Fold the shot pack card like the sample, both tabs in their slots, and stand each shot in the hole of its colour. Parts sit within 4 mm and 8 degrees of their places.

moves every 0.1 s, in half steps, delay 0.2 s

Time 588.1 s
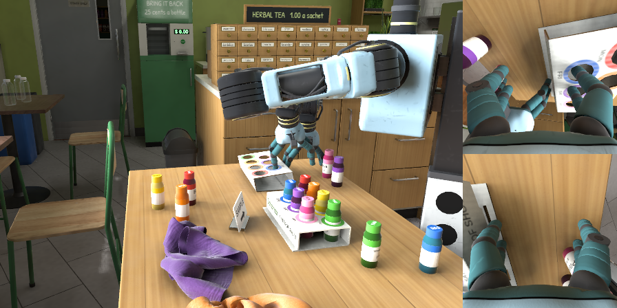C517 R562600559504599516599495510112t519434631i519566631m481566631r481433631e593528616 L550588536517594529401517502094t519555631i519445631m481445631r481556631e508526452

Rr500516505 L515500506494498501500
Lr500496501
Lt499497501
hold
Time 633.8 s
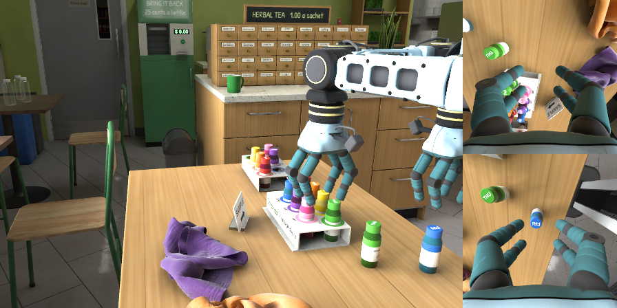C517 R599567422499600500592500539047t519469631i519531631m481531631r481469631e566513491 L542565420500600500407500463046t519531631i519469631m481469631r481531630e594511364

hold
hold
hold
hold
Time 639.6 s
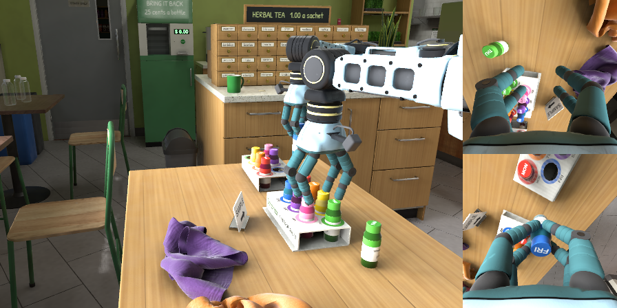C517 R544560516501600498577500563001t519494629i519511630m481514631r481488630e602514566 L542565421500600500407500463046t519531631i519469631m481469631r481531630e594511364

R460516578503494502500
R477512548
hold
hold
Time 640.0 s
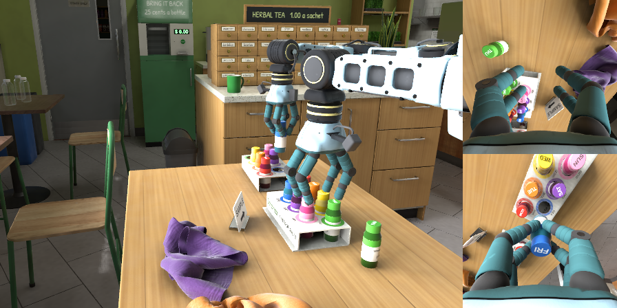C517 R537563530501600499575501566001t519494629i519511630m481514631r481488630e604514567 L542565421500600500407500463046t519531631i519469631m481469631r481531630e594511364

hold
hold
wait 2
R502498497
R504498495
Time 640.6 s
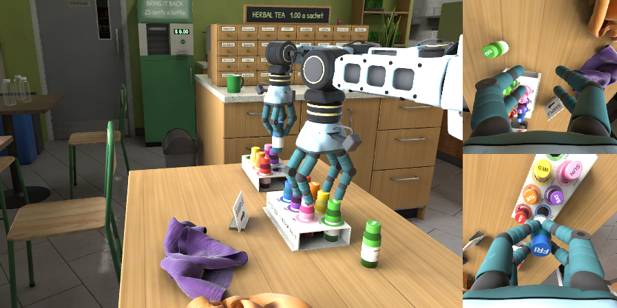C517 R536564532500600500575500566001t519494629i519511630m481514631r481488630e604514568 L542565421500600500407500463046t519531631i519469631m481469631r481531630e594511364

hold
hold
hold
R508522503497498508500
R514546508495498516500
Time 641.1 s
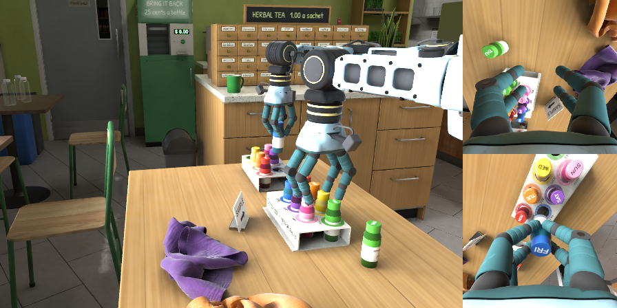C517 R536564531500600500575500566001t519494629i519511630m481514631r481488630e604514568 L542565421500600500407500463046t519531631i519469631m481469631r481531630e594511364

R520562510493500522500
R520562510494500525500
R515548506
R510532503
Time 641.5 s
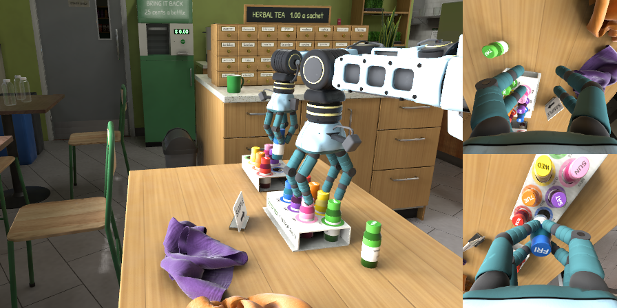C517 R537571532492600497574508567001t519494629i519511630m481514631r481488630e610514570 L542565421500600500407500463046t519531631i519469631m481469631r481531630e594511364

R510516500
R510508500
R510504500
R506504499501500496500
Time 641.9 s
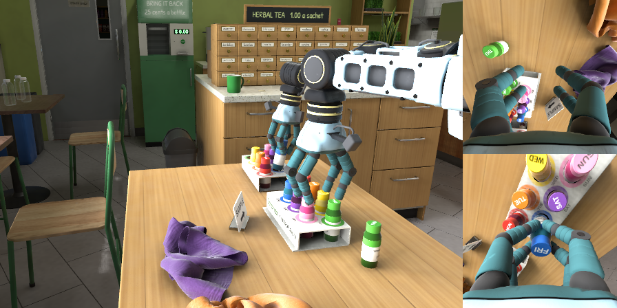C517 R539578533485599496573514567001t519494629i519511630m481514631r481488630e615514572 L542565420500600500407500463046t519531631i519469631m481469631r481531630e594511364

R498508499502500487500
R491514496504500481500
R489526494504500478500
R489534494505500479500
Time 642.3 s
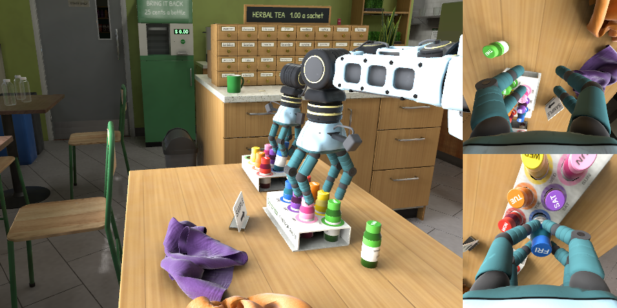C517 R540579534488599496574512567001t519494629i519511630m481514631r481488630e614514571 L542565421500600500407500463046t519531631i519469631m481469631r481531630e594511364

R495536496503500485500
R498532496
R501522498
R501514498
